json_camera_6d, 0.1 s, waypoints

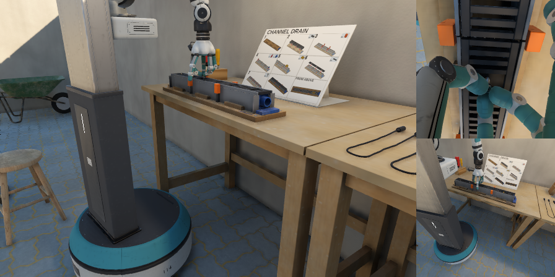R -20 -277 1211, 1 94 34, 95 10 -29, 5, tips 0 -9 133, 89 -29 145, 7 9 133, -7 8 133, -89 -29 145. Base. Camera 1100, -1 -94 -34
{"arm": {"position": [-0.020, -0.277, 1.211], "rotation": [0.306, -0.329, 0.893, 0.952, 0.097, -0.291], "gripper": 0.005, "thumb": [0.000, -0.009, 0.133], "index": [0.089, -0.029, 0.145], "middle": [0.007, 0.009, 0.133], "ring": [-0.007, 0.008, 0.133], "little": [-0.089, -0.029, 0.145]}, "base": [0.000, 0.000, 0.000]}

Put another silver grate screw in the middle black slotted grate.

{"arm": {"position": [-0.021, -0.275, 1.213], "rotation": [0.291, -0.330, 0.898, 0.957, 0.093, -0.277], "gripper": 0.000, "thumb": [0.000, -0.003, 0.129], "index": [0.090, -0.029, 0.145], "middle": [0.002, 0.004, 0.128], "ring": [-0.002, 0.004, 0.129], "little": [-0.089, -0.029, 0.145]}, "base": [0.000, 0.000, 0.000]}
